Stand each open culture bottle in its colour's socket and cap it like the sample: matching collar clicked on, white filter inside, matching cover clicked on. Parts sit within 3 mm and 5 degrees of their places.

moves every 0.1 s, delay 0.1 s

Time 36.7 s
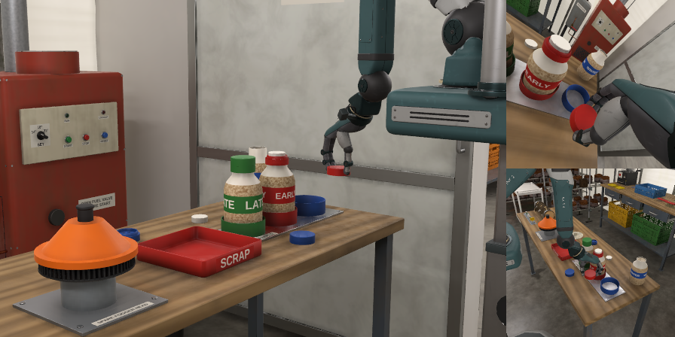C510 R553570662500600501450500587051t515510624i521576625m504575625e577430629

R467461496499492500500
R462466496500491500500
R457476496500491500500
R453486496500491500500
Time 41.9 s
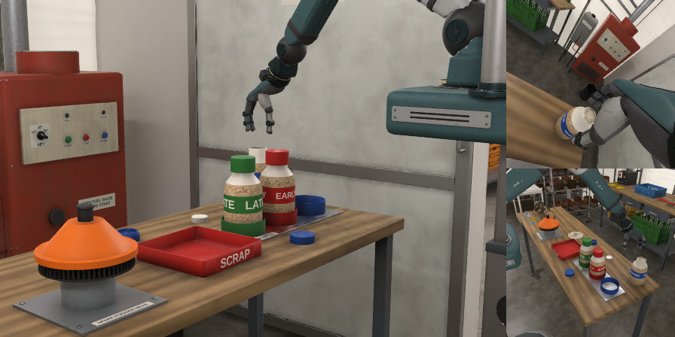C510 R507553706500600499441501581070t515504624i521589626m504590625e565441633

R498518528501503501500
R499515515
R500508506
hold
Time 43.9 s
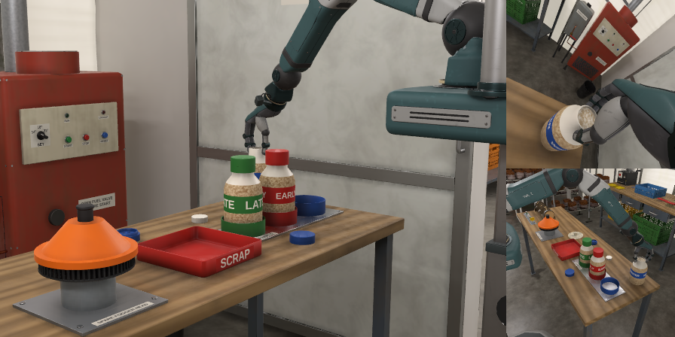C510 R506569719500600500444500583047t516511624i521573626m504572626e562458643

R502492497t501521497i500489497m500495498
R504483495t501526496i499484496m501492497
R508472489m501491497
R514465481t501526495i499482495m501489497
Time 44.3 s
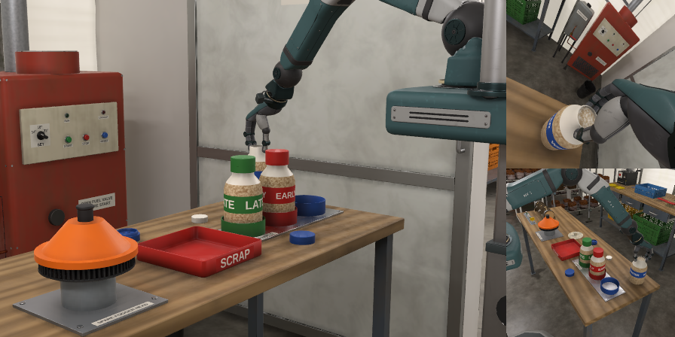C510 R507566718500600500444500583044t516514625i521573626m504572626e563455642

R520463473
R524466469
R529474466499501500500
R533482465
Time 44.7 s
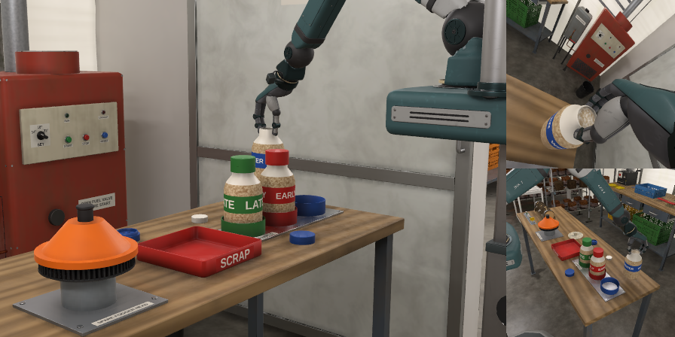C510 R514553708500600501444499583043t515513625i521572625m504572626e569439633

R535493467499502499500
R533502470
R530510473500502500500
R527515476500502500500
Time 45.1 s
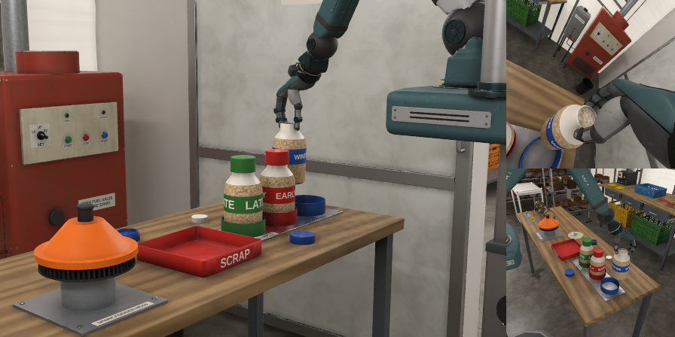C510 R528549693500600500446500584043t515513625i521572625m504572626e576428625

R520516483
R512513490499501499500
R506507496
hold
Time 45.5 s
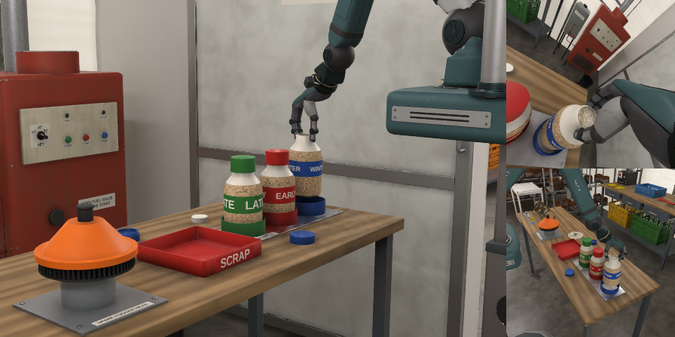C510 R536556686500600500448500585043t515513625i521572625m504572626e577427625

hold
hold
R500501501
R500504502500501500500
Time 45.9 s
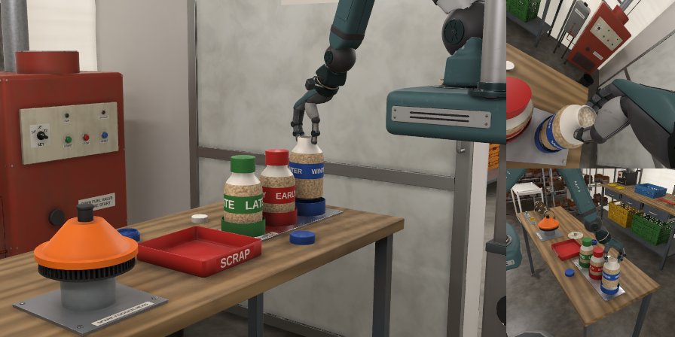C510 R537557685500600500448500586043t515513625i521572625m504572626e577428626

R501508501
R501511500
R500512500
R499512500t503526495i499483496
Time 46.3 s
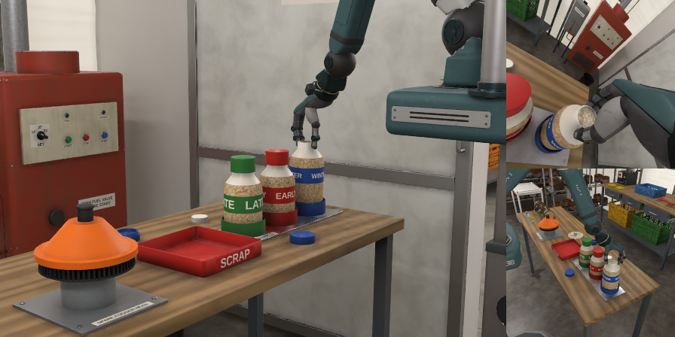C510 R537561686500600500449501586043t515513625i521572625m504572626e576430628

R499511499
R499509499
R500506499501500500500
R500504499
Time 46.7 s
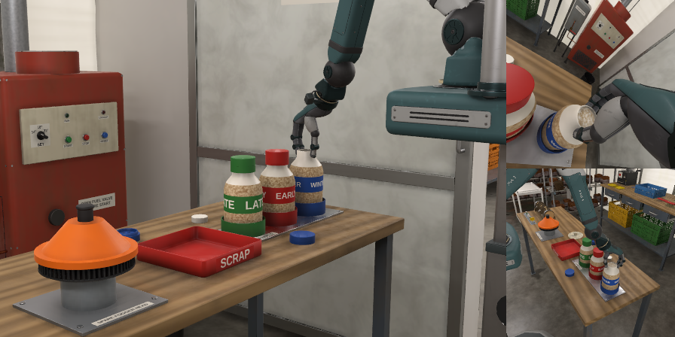C510 R537566686500600499449501586043t517513625i521572626m504571626e574433631

R500501499500500500500
hold
hold
R500501500t500520497i500487497m500493498
Rt500507499i500496499m500497499
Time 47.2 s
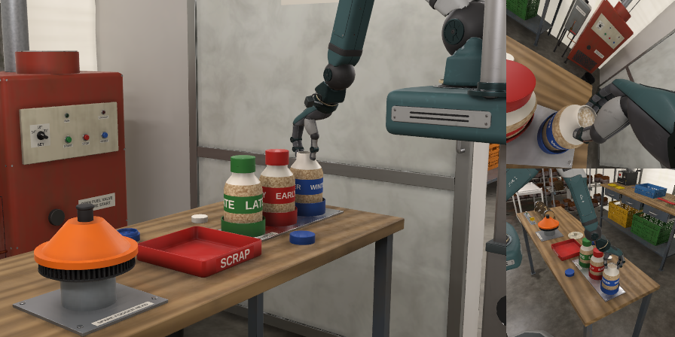C510 R537567686500600500449500586043t517513625i521572626m504571626e573434632

Rt500499500i500501500m500501500
Rt500497500i499503500m500503500
Rt500495500i500505500m500505500
Rt500485499i500519499m500520499
Rt499489500i500521499m501522499
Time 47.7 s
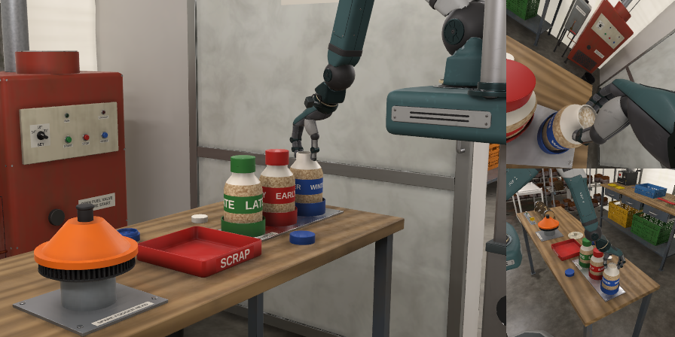C510 R537568686500600500449500586058t516507625i521581626m504580626e573435632

R500500500t499494499i500513499m500514499
Rt499500500i500503500m500503500
Ri500498500
hold
Ri500499500
hold
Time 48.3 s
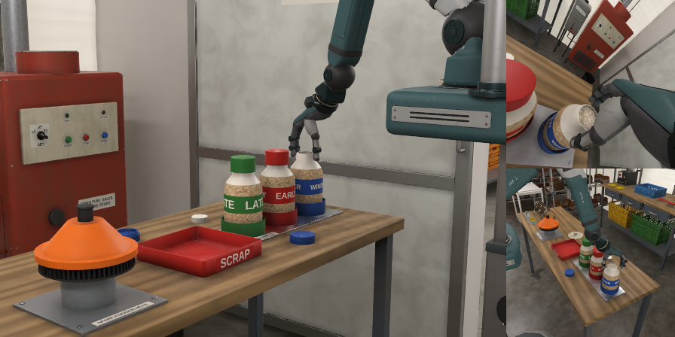C510 R537568686500600500449500586076t515501624i521592625m504593625e573435632

hold
R500498500
R499491499
R496483497500499500500
R486479491500496500500
R475479485500493500500
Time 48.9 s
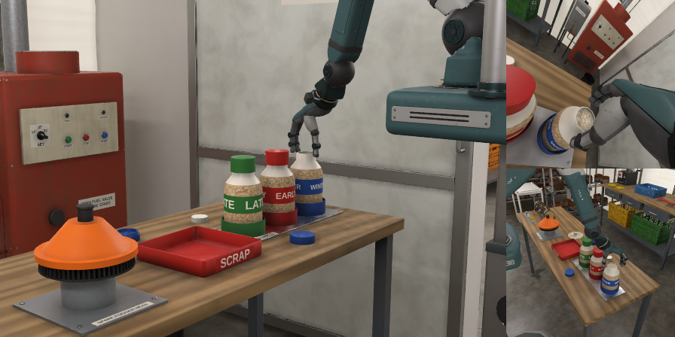C510 R536564685500600500448500585076t515501624i521592625m504593625e574432630

R464480480500491500500
R458482476500490500500
R454486474500489500500
R453491473500489500500
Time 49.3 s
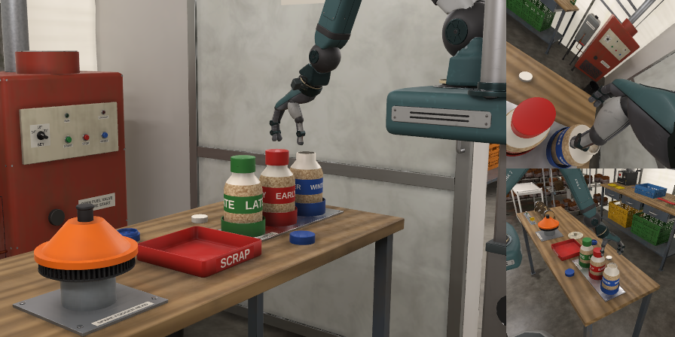C510 R522555678500600500438500578076t515501624i521592625m504593625e571427622

R451497472500489500500
R451503472500489500500
R451507472500489500500
R452510473500490500500
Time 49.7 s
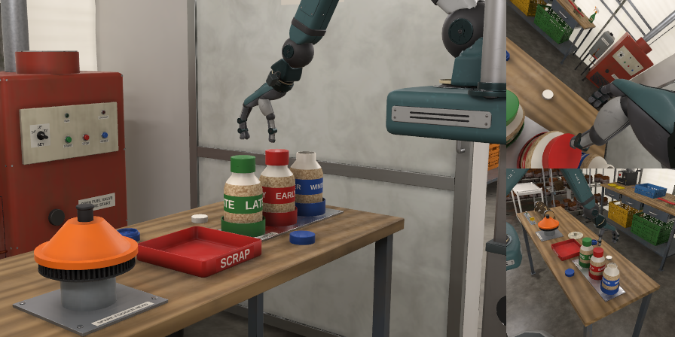C510 R502554667500600500426500567076t515501624i521592625m504593625e563429617

R452512473500491501500
R453513473500491501500
R453515473500491501500
R454516473500492500500
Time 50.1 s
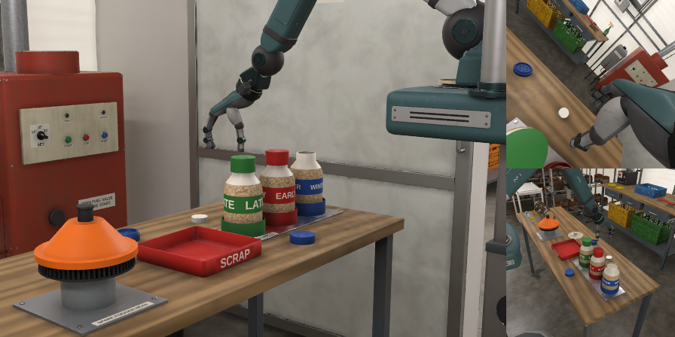C510 R480559655500600500416500554076t515501624i521592625m504593626e550438613

R455517473500492500500
R455517474500492501500
R455518474500493501500
R456519474500493501500
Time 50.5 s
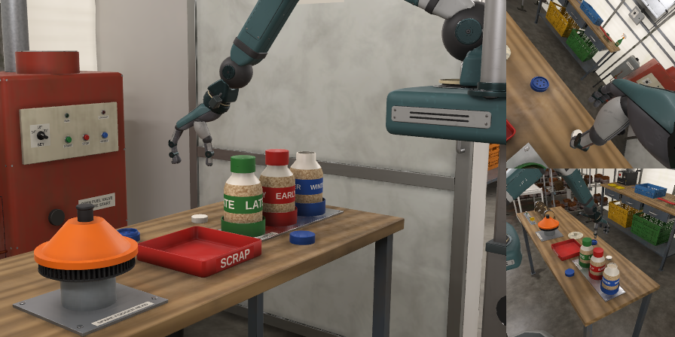C510 R463566646501600500411500545076t515501624i521592625m504593626e542446611

R458522474500493501500
R460525474500494501500
R462529475500494501500
R465533476500494501500
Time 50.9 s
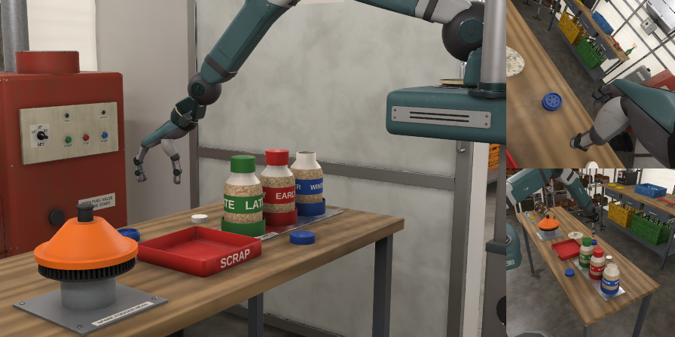C510 R445575636500600500407500536076t515501624i521592625m504593626e532461606

R470536477500495500500
R475535480500496501500
R483529486500497501500
R491521492
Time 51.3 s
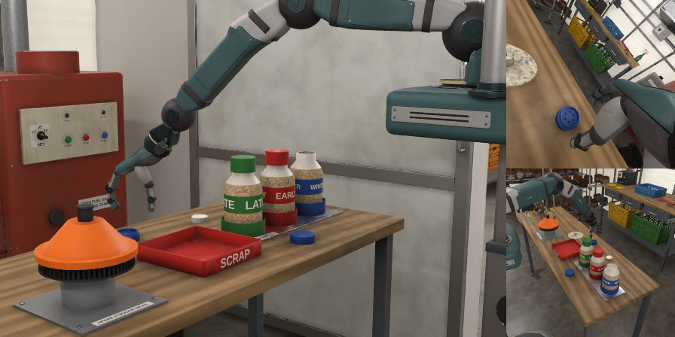C510 R431590626501600500404501528076t515501624i521592625m504593626e525480602

R496511497
hold
hold
hold
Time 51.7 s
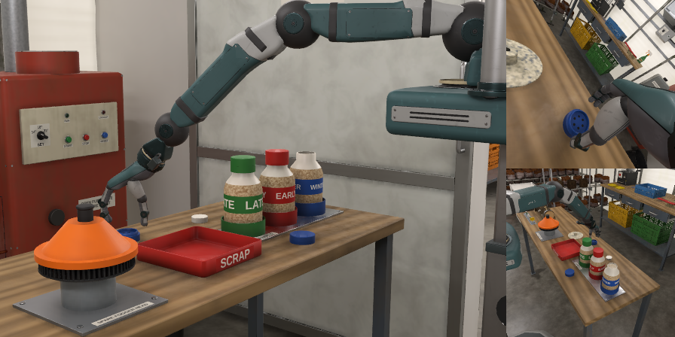C510 R429596624500600500404500527076t515501624i521592625m504593626e524488601

R501506501t500505500i500494500m500495500
R501513501
R501516500t500505500i500494500m500495500
R501515500t500505500i500494500m500495500
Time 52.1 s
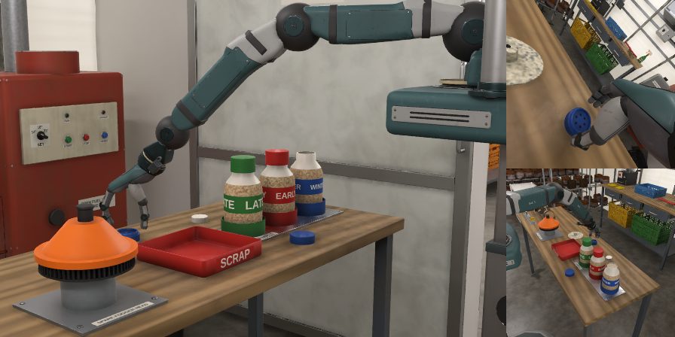C510 R429599624500600500404500527068t515505624i521587625m504588626e524492601

R500511500t500505500i500494500m500495500
R500507500t500505500i500494500m500495500
R500503500t500505500i500495500m500495500
Rt500505500i500495500m500495500
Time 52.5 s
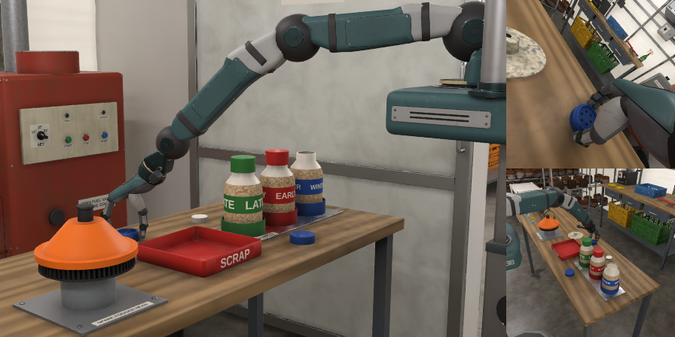C510 R429603624500600500404500527058t515510624i521581625m504583626e524495601

Rt500499500i500500501m500495500
Ri500501500m500494500
Rt500504500i500498500m500499500
Rt500512499i500493499m500499499
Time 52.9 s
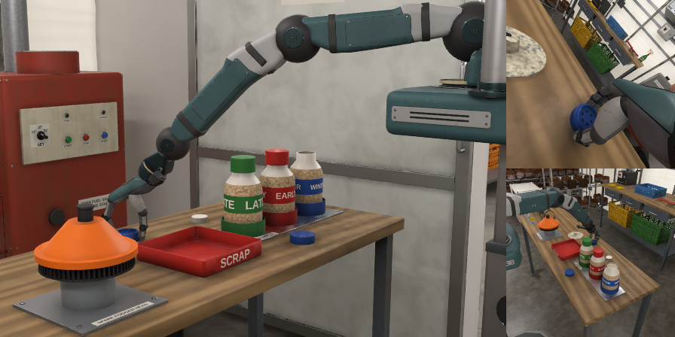C510 R429603624500600500404500527055t515509624i521580626m504578626e524495601

Rt501518499i500490499m500497499
R501499501t501517498i499490498m500495498
R503492503t501517498i499488498m500493498
R508483506500501500500m500493499
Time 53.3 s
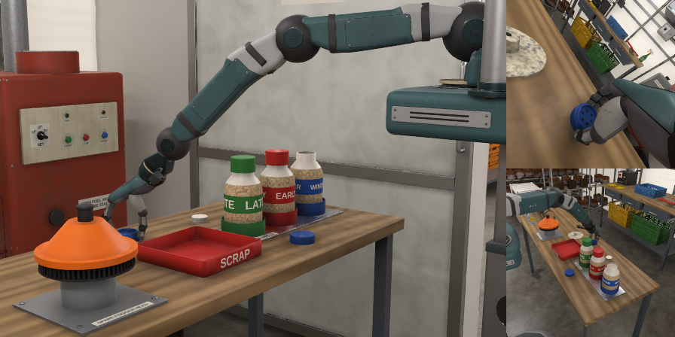C510 R429603624500600500404500527052t515512624i521579625m504579625e524495601

R518476514500503500500
R527472522500505500500
R534470527500506500500
R537469528500506499500
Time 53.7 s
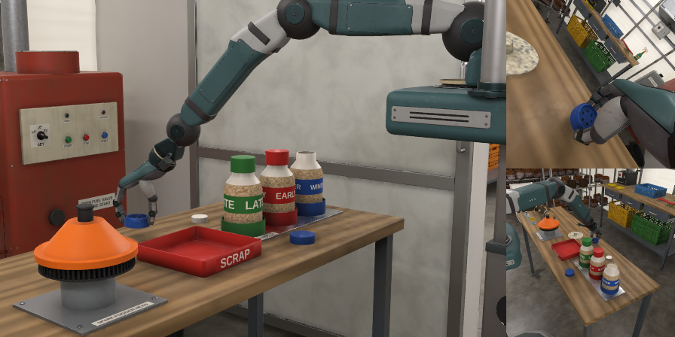C510 R436594630500600500405500531051t515512624i521579625m504578625e525481604

R539469529500507499500
R540471530500507499500
R541473530500507499500
R542474529500508499500
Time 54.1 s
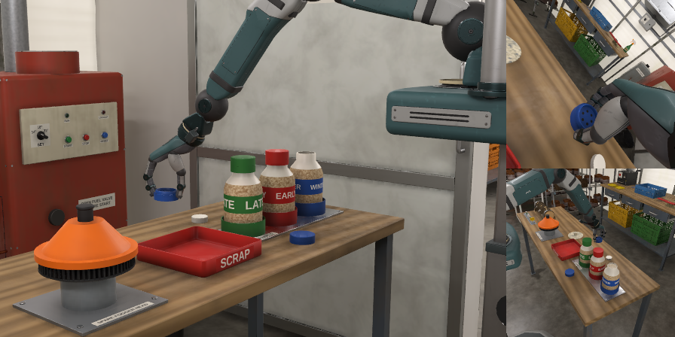C510 R452581641500600500408499540051t515512624i521579625m504578625e533462610

R544476529500508499500
R546478529500508500500
R546480529500509500500
R546481529500509499500
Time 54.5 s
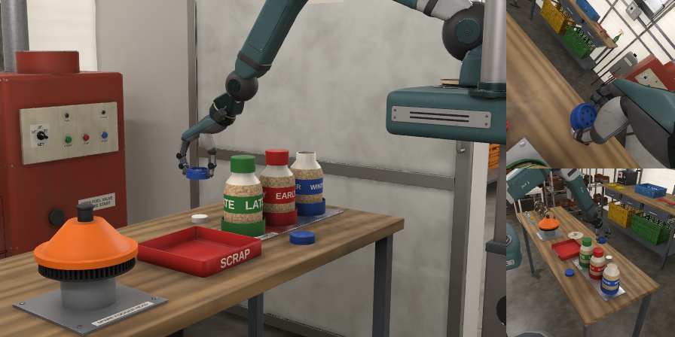C510 R473570654499600500415499552051t515512624i521579625m504578625e546445616

R544478531500509499500
R542476531500509499500
R542475532500510499500
R543478532500510499500
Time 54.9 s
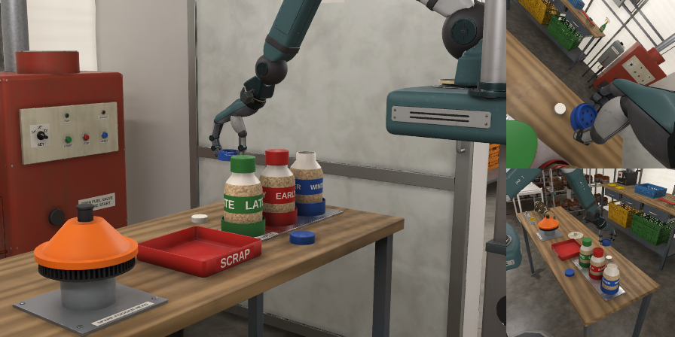C510 R489562664500600500421499562051t515512624i521579625m504578625e554437618

R547485530500511499500
R551492526500511500500
R553499523500511500500
R554504522500511499500
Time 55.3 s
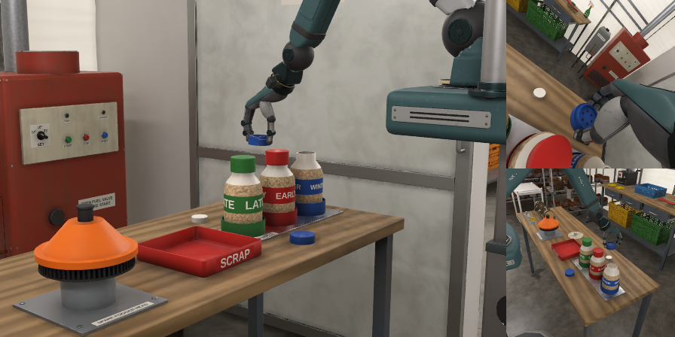C510 R509555676499600500432500573051t515512624i521579625m504578625e566430621

R552507520500511499500
R549509517500510499500
R538509512500508500500
R525509508500505500500
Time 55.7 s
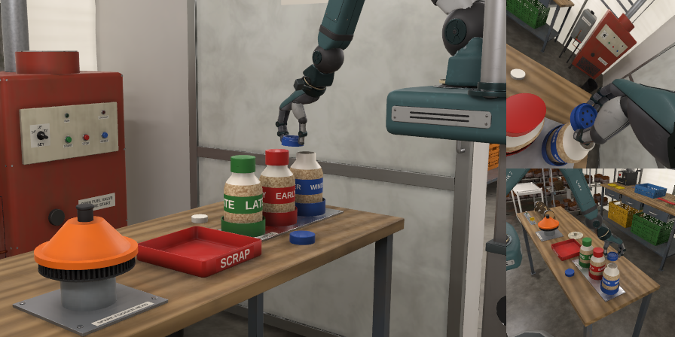C510 R532558684500600500446500584051t515512624i521579625m504578625e575429626

R512506505
R505502503
R502500501500500500500t500517498i500489499
hold
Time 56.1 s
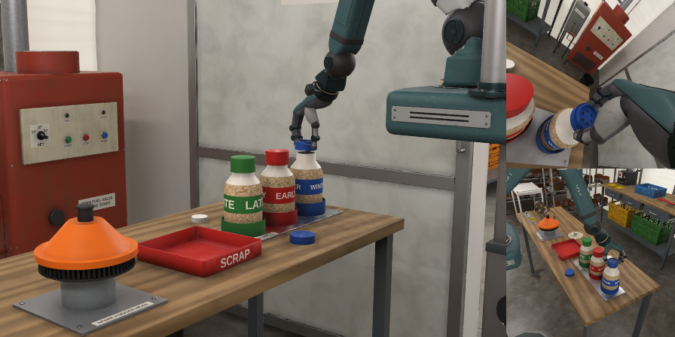C510 R537560685500600500448500586051t515512624i521579625m504578625e576429628

hold
hold
R499502501t501530494i499481496m501490497
R499505502500500500500t504546485i499470491m501484495
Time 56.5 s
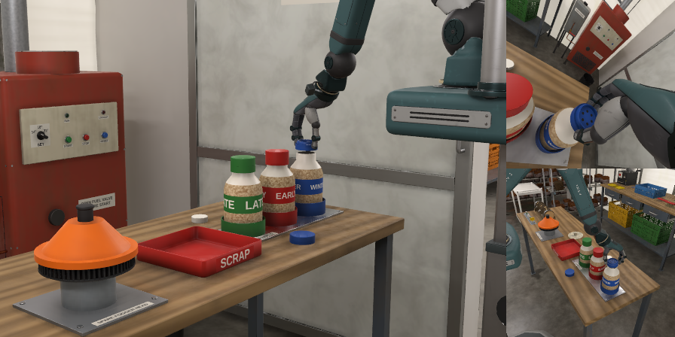C510 R537560685500600500448500586051t514512624i521578625m504578625e576430628

R500509501t505551481i499466489m501482494
R500510500t506552480i499466489m501481494
R500510500
R500510500
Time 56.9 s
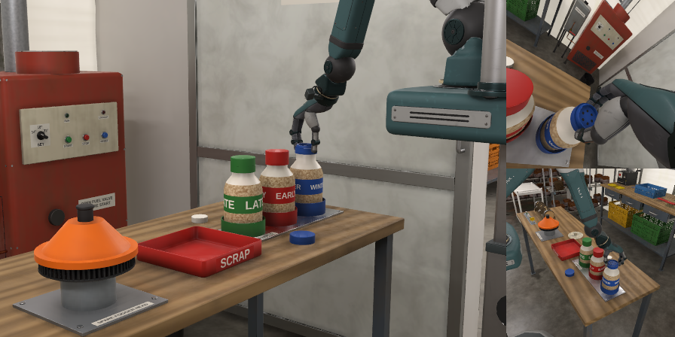C510 R537563686500600500448500586049t514513624i522578625m505578625e575431630

R500511501
R500511501
R500513500
R500515500
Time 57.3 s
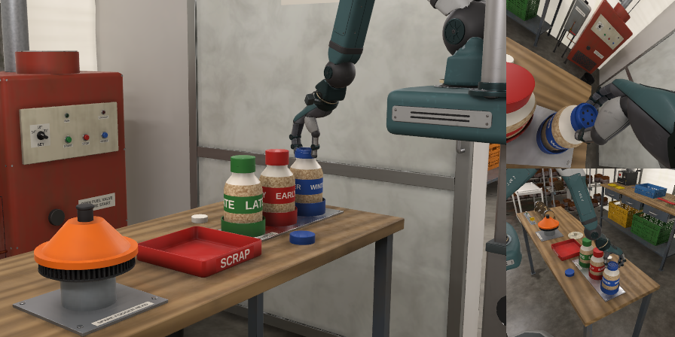C510 R537566686500600500448500586049t513513624i523577625m505577625e574434632

R500515500
R500512500
R500506500
R500500500
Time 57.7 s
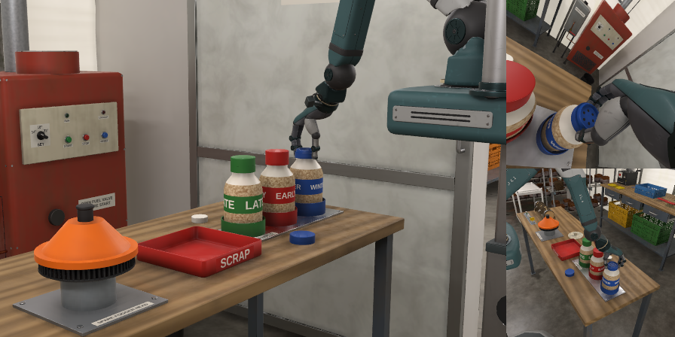C510 R537567686499600501448499586049t512512624i523576625m505576624e573434632

R500496499
R500492499
R500491499
hold
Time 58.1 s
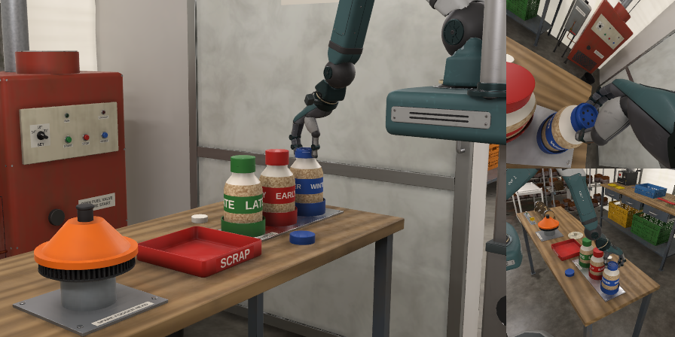C510 R537566686500600500448500586049t512513624i523576625m505577624e574433631

R500497500
hold
R500499500t506540489i498475494m500486497
R500502500t502515498i499491499m500495499
